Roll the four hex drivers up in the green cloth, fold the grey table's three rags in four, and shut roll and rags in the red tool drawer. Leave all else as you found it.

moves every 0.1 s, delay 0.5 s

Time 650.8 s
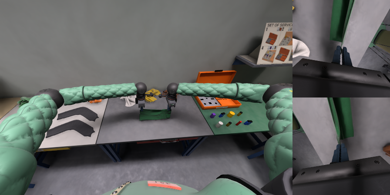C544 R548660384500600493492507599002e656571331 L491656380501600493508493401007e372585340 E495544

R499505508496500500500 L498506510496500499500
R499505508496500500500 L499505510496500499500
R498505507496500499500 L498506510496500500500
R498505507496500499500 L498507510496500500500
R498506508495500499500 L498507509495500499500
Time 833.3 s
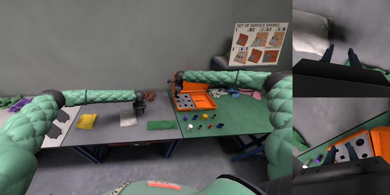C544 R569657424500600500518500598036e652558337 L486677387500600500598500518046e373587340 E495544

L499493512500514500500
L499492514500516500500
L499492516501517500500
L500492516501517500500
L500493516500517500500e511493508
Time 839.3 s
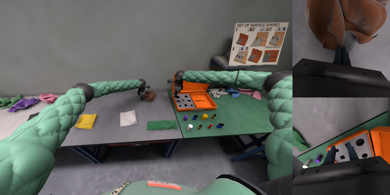C544 R569657424500600500518500598036e652558337 L488689442500600500529500404002e408587354 E495544

hold
L497498498
L495494496
L492487493
L489482490
L484481486
L480485484e484494497
L478488484499499500500e483494495
L476489483e482497494
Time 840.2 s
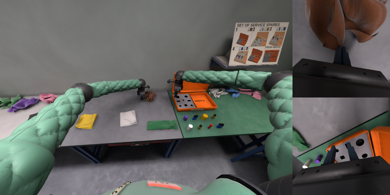C544 R569657424500600500518500598036e652558336 L487687441500600500529500404002e405585353 E495544

L473491482e479499492
L472492483e478499491
L471494484500499499500e479500491
L471495484e479500490
L471496485500500500500
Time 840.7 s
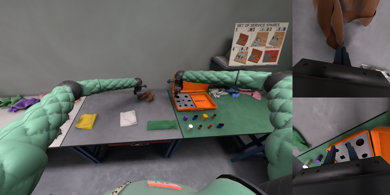C544 R569657424500600500518500598036e652558336 L477680434500600500530500405002e391580350 E495544

L471498486
L470499487500501500500
L471499487500502500500
L470499488500502500500e485500491
L470499488499502500500e486499491
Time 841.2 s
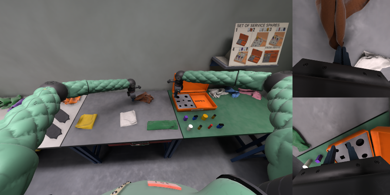C544 R569657424500600500518500598036e652558336 L463678426500600500530500405002e376577344 E495544

L470500489499502500500e486500490
L471501490500502500500
L471501491500502500500
L476500493500502500500
L482500495
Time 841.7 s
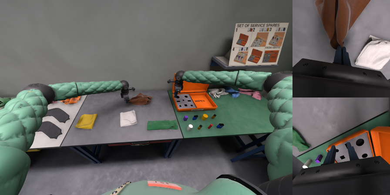C544 R570657424500600500518500598036e653558336 L448678421500600500528500404002e364575337 E495544

L489500496
L495499498
L498499499
hold
hold
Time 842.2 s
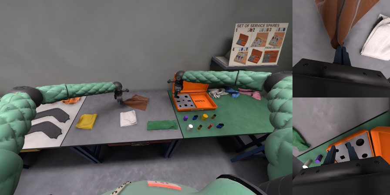C544 R570657424500600500518500598036e653558337 L436679417500600500525500403002e355575331 E495544

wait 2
R494498498
R489498496
R478499494500501500500
R470499492
R461500490500502500500
R457501489e473505522
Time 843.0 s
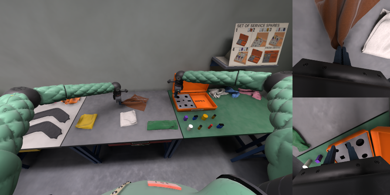C544 R570657424500600500518500598036e653559337 L435679417500600500525500403002e355575330 E495544

R454503489500502500500
R455504489
R455505488500502500500
R457505488e468509521
R456506488500502500500e465508522
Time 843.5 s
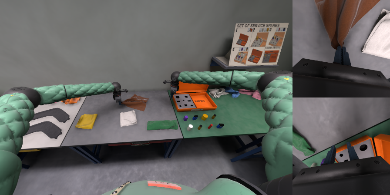C544 R556658421499600500520500598036e646560343 L435679417500600500525500403002e355575330 E495544

R457507488
R457508487500502500500
R458509488500502500500
R458511488500503500500
R458514488500503500500e463514516
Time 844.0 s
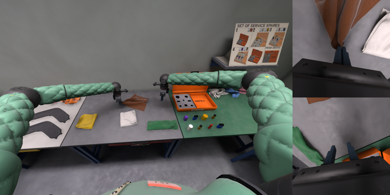C544 R533661416500600500522500597036e633562352 L435679417500600500525500403002e355575330 E495544

R460516487500503500500
R461517488
R465517489500502500500
R470516490501502500500
R479512492
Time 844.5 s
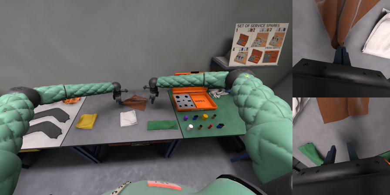C544 R512666410500600500527500596036e618568359 L435679417500600500525500403002e355575330 E495544

R488506495500501501500e483508504
R495501498500501501500
hold
hold
hold
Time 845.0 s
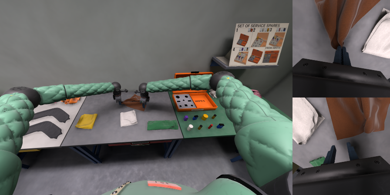C544 R494675404501600500530500595036e604575363 L435679417500600500525500403002e355575330 E495544

R501499499
hold
R502499499
R503499499
hold
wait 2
